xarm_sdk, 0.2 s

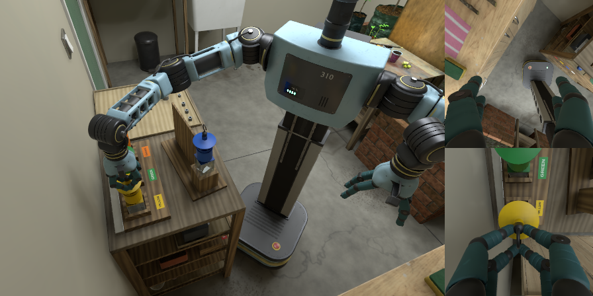R 593 -340 1031, 0 -1 -100, -81 59 0, 9, tips 19 -13 130, 19 12 130, -19 5 130, -19 -5 130. L 341 279 1153, 0 0 -100, 0 -100 0, 112, tips 19 66 131, 19 -66 131, -19 -66 131, -19 66 131. Base. Camera 851 122 1708, -59 -33 -74, -54 84 5
right.set_servo_cartesian([593.5, -340.5, 1030.6, -179.8, -0.4, -126.0])
right.set_gripper_position(67)
right.move_thumb(18.6, -12.8, 130.0)
right.move_index(18.6, 12.3, 129.5)
right.move_middle(-18.6, 4.6, 129.9)
right.move_ring(-18.6, -5.3, 130.0)
left.set_servo_cartesian([340.9, 279.0, 1152.5, -180.0, 0.1, 0.0])
left.set_gripper_position(850)
left.move_thumb(18.6, 66.1, 131.0)
left.move_index(18.6, -66.1, 131.0)
left.move_middle(-18.6, -66.1, 131.0)
left.move_ring(-18.6, 66.1, 131.0)
base.move(0.0, 0.0, 0.0)

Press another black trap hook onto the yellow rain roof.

right.set_servo_cartesian([592.7, -341.0, 1029.0, -179.9, -0.1, -126.0])
right.set_gripper_position(0)
right.move_thumb(18.6, -13.3, 129.5)
right.move_index(18.6, 12.4, 129.0)
right.move_middle(-18.6, 4.7, 129.4)
right.move_ring(-18.6, -5.3, 129.5)
left.set_servo_cartesian([341.5, 278.5, 1152.3, -179.9, 0.1, 0.0])
base.move(-0.1, -0.2, 0.0)
